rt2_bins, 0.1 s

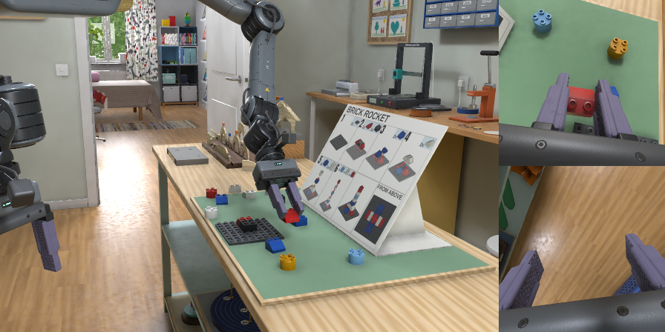R 532 -311 933, 7 10 -99, 22 -97 -8, 94. L 502 273 885, 71 -29 -65, -38 -92 0, 30. Base. Camera 1183 -525 1235, -69 68 -23, 70 71 0

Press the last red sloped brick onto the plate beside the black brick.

0 128 128 128 128 128 128 0 113 118 127 128 128 124 254 128 128 128
